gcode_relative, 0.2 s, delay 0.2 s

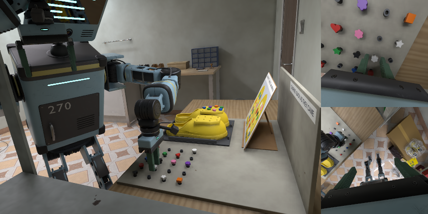R 419 -107 407, 0 0 -100, 0 -100 0, 110. L 531 129 36, 1 -1 -100, 49 -87 1, 32. Base. Camera 1091 -239 440, -77 58 -28, 62 78 -10

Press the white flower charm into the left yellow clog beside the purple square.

T2 G91 G1 X0.0 Y0.0 Z0.0 A0.0 B0.0 C0.0 S0.5
